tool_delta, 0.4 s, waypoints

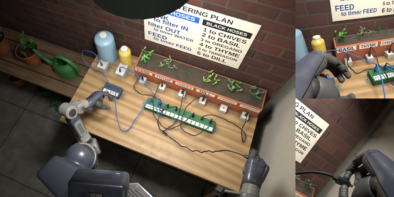R 385 1065 242, 26 72 64, 28 -69 67, 1, tips 17 35 106, 19 57 108, 6 45 63, -10 43 56, -22 42 51. L -223 1299 578, 59 81 -3, -28 18 -94, 28, tips 15 -25 124, 24 -68 125, 6 -68 125, -9 -40 66, -21 -39 59. Base. Camera 2372, -1 91 42, 100 2 0

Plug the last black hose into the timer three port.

R547616406471502499499t501506497i501493497m500499500r500500500l501500500 L500500500500500500501t500501500m500500500r500501499l500500500 B500500500
